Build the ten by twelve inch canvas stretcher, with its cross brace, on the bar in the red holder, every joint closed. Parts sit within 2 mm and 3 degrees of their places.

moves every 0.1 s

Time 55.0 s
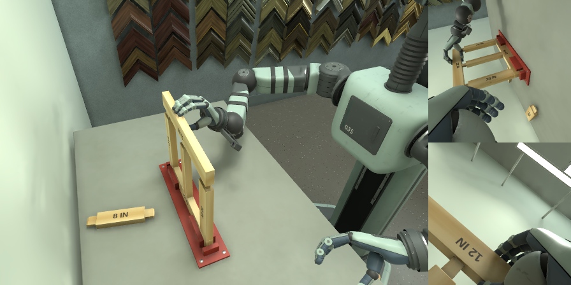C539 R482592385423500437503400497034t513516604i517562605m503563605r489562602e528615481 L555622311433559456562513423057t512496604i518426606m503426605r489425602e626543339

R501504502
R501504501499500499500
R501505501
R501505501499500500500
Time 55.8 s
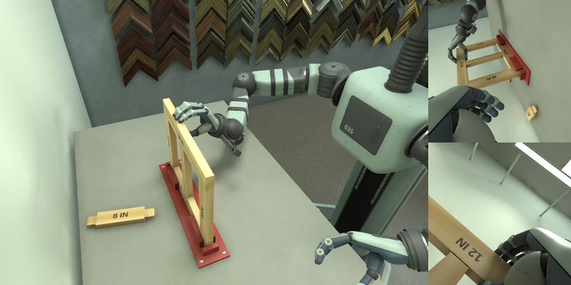C539 R482597385423499437502400499034t513516604i517562605m503563605r489562602e528618480 L555622311433559456562513423057t512496604i518426606m503426605r489425602e626543339

R501504501
hold
Rt501527492i501483496r500496499
hold
Rt501526492i500484496
Rt500513497i499492498m500496499r500498500
R501501500t500499500i499500500m499500500r501500500
Rm500501500r500501500
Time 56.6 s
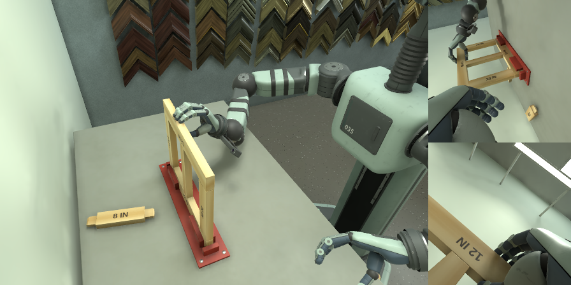C539 R482597385422499437502400499035t513516604i518564605m503564605r489563602e528618480 L555622311433559456562513423057t512496604i518426606m503426605r489425602e626543339

R502501501t500499500i500501500
R506501503m500501500r500501500
R512500505t500499500i500501500m500501500r500501500
R520499508t500494500i500504500m500505500r500505500e502504509
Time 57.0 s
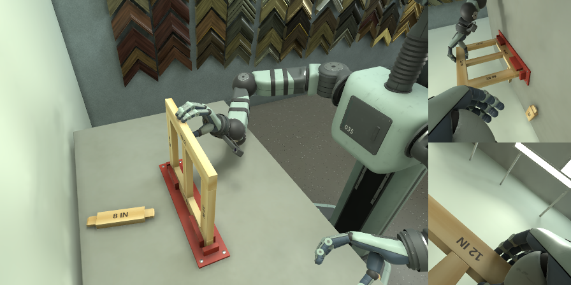C539 R485597386423499437502400499040t513514604i517566605m503566605r489565602e528618481 L555622311433559456562513423057t512496604i518426606m503426605r489425602e626543339

R528499511t500491500i500509500m500509500r500509499e503505512
R534496515503500501500t500490500i500511500m500511500r500511500e503500515
R537492516507500503500t500490500i500511500m500511500r500511500e504494521
R533492514511500505500t500489500i500510500m500511500r500510500
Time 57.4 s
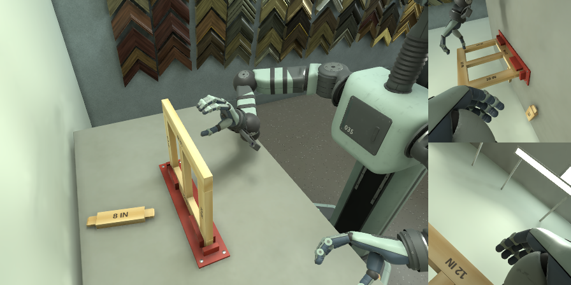C539 R498596392422502437503400494061t513504604i517577606m503577605r489577602e530618488 L555622311433559456562513423057t512496604i518426606m503426605r489425602e626543339

R525493510514499506500t500489500i500507500m500511500r500510500
R516496507514499506500t500489499i500509499m500509500r500510500
R509498504510500504500
R505500502506500502500
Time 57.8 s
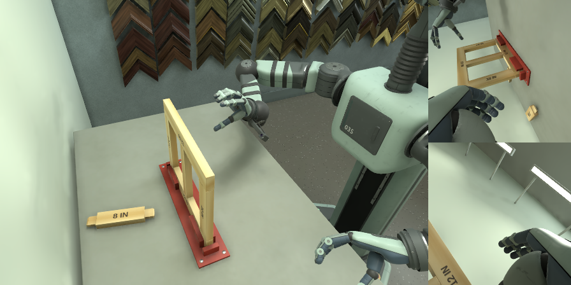C539 R505595395422507437511404476081t512491604i517588605m503588605r489589602e532612497 L555621311433559456562513423057t512496604i518426606m503426605r489425602e626543339

hold
hold
hold
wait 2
R501498500
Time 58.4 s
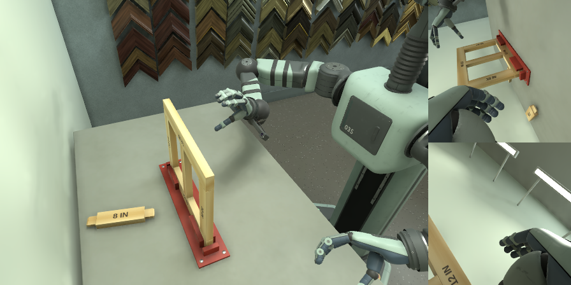C539 R506595395422508437512404474081t512490603i517589604m503589605r489590602e532612498 L555622311433559456562513423057t512496604i518426606m503426605r489425602e626543339

hold
R501499500500500501500
hold
hold
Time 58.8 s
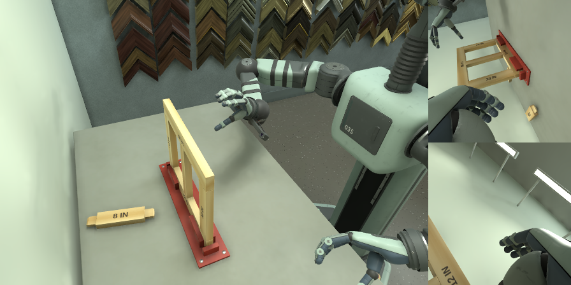C539 R506594395422507437513404474081t512490603i517589604m503589605r489590602e532612498 L555621311433559456562513423057t512496604i518426606m503426605r489425602e626543339

hold
hold
hold
hold
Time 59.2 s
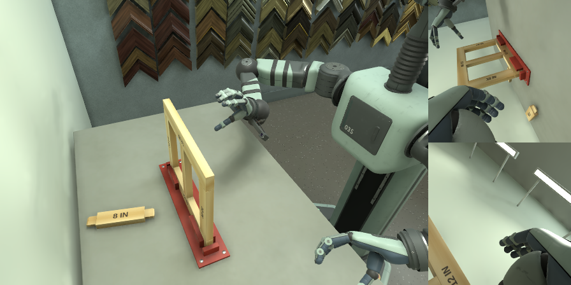C539 R506595395422507437513404474081t512490603i517589604m503589605r489590602e532612498 L555621311433559456562513423057t512496604i518426606m503426605r489425602e626543339

hold
hold
hold
hold
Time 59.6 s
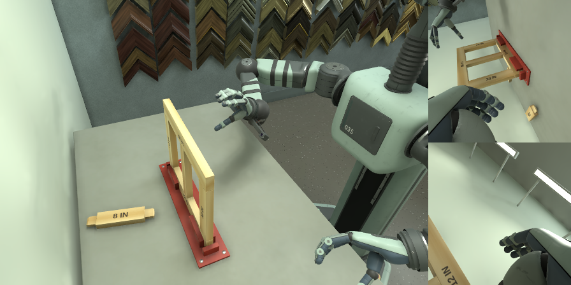C539 R506595395422507437513404474081t512490603i517589604m503589605r489590602e532612498 L555621311433559456562513423057t512496604i518426606m503426605r489425602e626543339

done
